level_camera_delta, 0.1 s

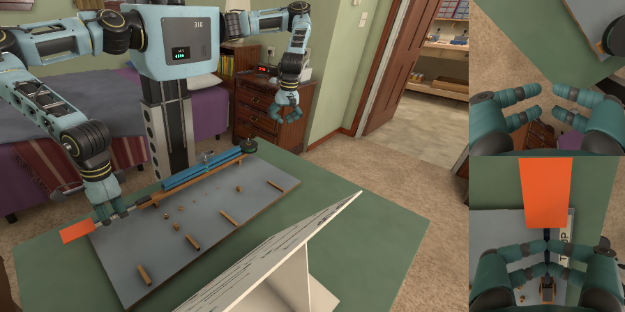R -294 455 407, -1 100 -4, -68 2 74, 0, tips 19 -7 108, 19 8 108, -19 8 108, -19 -7 108. L 199 376 827, 0 100 1, -100 0 -3, 13, tips 19 14 109, 19 -14 109, -19 -15 109, -19 15 109. Base. Camera 1274, 2 54 84, 100 -3 0

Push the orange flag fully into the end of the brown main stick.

R504501503500501499501t500502500i500498498m500498498r500503497 L500500500500500500501t500499500i500500500m500500500r500500500 B500500500
